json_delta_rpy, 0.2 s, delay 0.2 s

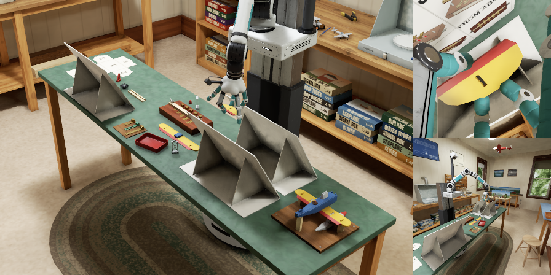R 571 282 291, -2 -11 -99, -99 14 0, 41, tips 0 -29 146, 97 -32 142, 17 23 146, -17 23 147, -89 -29 145. Base. Camera 2075 1587 1395, -61 -59 -53, -69 72 0

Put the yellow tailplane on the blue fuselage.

{"arm": {"position": {"x": 0.3, "y": 0.5, "z": -0.2}, "grip": 0.17}, "base": {"forward": 19.0, "left": 57.1, "turn_left": 0.0}}
